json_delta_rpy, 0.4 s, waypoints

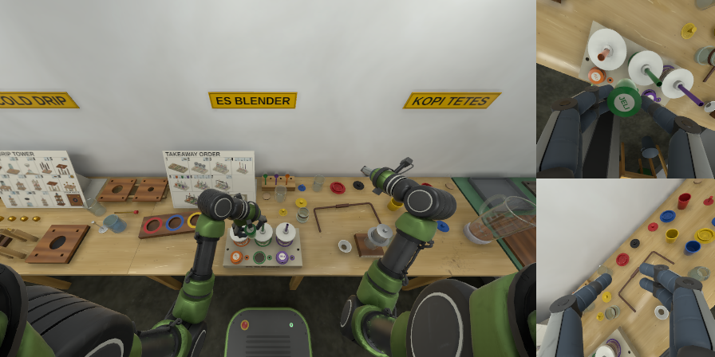R 524 -366 364, 63 -25 -73, -60 -76 -25, 38, tips 0 -28 146, 12 27 147, -12 27 147. L 406 62 222, 1 -4 -100, 33 -94 4, 32, tips 0 25 145, 12 -24 146, -12 -25 146. Base. Head 0 52. Camera 108 -1 896, 62 0 -78, 0 -100 0

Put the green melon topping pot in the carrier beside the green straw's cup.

{"right": {"position": {"x": 0.6, "y": -0.1, "z": -0.2}, "thumb": {"thumb_x": 0.0, "thumb_y": -0.1, "thumb_z": 0.0}, "index": {"index_x": 0.0, "index_y": -0.3, "index_z": -0.1}, "middle": {"middle_x": 0.0, "middle_y": 0.1, "middle_z": -0.1}}, "left": {"position": {"x": -44.9, "y": -27.6, "z": -112.2}, "rotation": {"roll": 2.4, "pitch": 0.9, "yaw": -3.7}, "grip": 0.14, "thumb": {"thumb_x": 0.0, "thumb_y": -7.2, "thumb_z": -2.0}, "index": {"index_x": 0.0, "index_y": 6.7, "index_z": -1.9}, "middle": {"middle_x": 0.0, "middle_y": 5.5, "middle_z": -1.6}}, "base": {"forward": 0.1, "left": 0.0, "turn_left": 0.0}}
